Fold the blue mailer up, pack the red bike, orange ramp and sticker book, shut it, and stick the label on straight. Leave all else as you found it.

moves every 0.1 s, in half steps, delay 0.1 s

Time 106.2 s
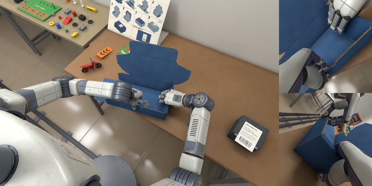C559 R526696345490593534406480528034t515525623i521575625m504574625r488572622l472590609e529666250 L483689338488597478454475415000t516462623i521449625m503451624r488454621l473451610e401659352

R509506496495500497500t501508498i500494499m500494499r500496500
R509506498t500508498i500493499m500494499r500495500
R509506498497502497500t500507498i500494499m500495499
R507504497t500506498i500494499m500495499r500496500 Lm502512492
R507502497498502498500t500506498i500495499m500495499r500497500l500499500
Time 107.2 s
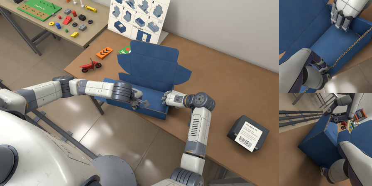C559 R528698344494595531406485530006t516542620i521562624m504563624r488564622l473588609e530665250 L483689338489597478454475415000t516462623i521449625m504451624r488454621l473451610e401659352

R502494500t501510497i500492498m501494498r500496498l500498500
Rt501512496i500492498m500493498r500496499 Lm502513492
R502494502t501512495i499491498m500493498
Rt501514494i499490497m500492498l500498500
R502494502t501516493i499489496m501491497r501496499 Lm501512493
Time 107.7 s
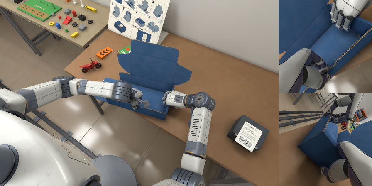C559 R529697344494595530406485530004t517542621i521561624m504562625r487563622l473585609e531665250 L483689338488597478454475415000t516462623i521449625m505451625r488454621l473451610e401659352

Rt501517492i500488496m500490496r501495498
Rt502519491i500487495l500498500
Rm500490496 Lt501468484m502513492
Rt502521490i499486495m501489496l500498500
hold
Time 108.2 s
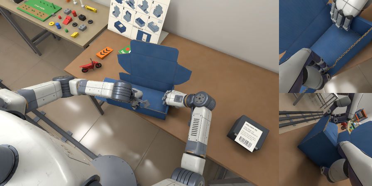C559 R528697344494595530406485529004t517542621i521561624m503561625r488562622l473582609e531664250 L483689338489597478454475415000t516462623i521449625m503451624r488454621l473451610e401659352

R502496500t502523488i499485494m501488495l500498500
Rt502524487i499484494l500498500 Lm500512493
Rt503525487i499483494m500487495l500498500
Rt503526486i499483493m500487494l500498500
Rt503527485i499482493m500486494l500498500
R502500502
R502506502502500500500t503528484i499481492l500498500
R502516502504498499500
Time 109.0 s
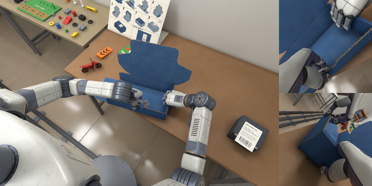C559 R529697344494595530406485529003t516543621i521560625m503561626r488562622l473578609e531664250 L483689338489597478454475415000t516462623i521449625m504451625r488454621l473451610e401659352

R504524501506498499500
R504532499508500500500m502485493r500496499l500498500
R504540499506500501500 L498502500
R504546499504500501500t503527485m501487494r500495498l500498500 Lt500469484m501513492r501505497
R504548499
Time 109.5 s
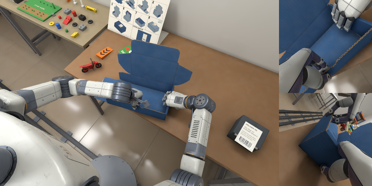C559 R528698344493594535405483527002t517543621i522561625m504561625r488562622l473575609e530665249 L483688338489597479454476415000t516462623i521448625m504451625r488454621l473451610e401659352

R502546498r500494498l500498500
R504534501498500498500
R504522501495502497500
R503514503494502499500l500498500
R503510503496502499500
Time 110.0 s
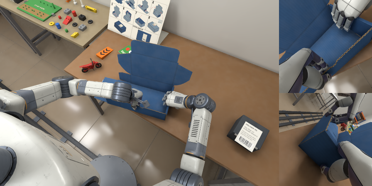C559 R528698344493594533405484528002t516543621i522561625m503561625r487562622l472573609e530665250 L483689338489597479454476415000t516462623i521449625m504451625r488454621l473451610e401659352

R503508503
Rl500498500
hold
hold
R504510501498500500500t503521490i499485495m502489496r501495498l500498500
Rt502516493i499488496m502490497r501496499
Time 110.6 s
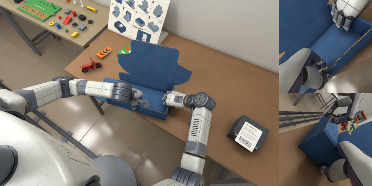C559 R528698344494595531405485528003t516543621i521561625m503561625r487562622l472570609e531665250 L483689338489597478454476415000t516462623i521449625m504451624r488454621l473451610e401659352

R504510501500500500500t501512495i499489496m501491497
R504512501t500510496i499491497m500492497r500497499l500499500
R504520501504502501500t500508497i499492497
R504528499504500501500t500507498i499493498m500493498 Lt499469484m501514491r501504498
R504534499506500501500t500506498l500499500
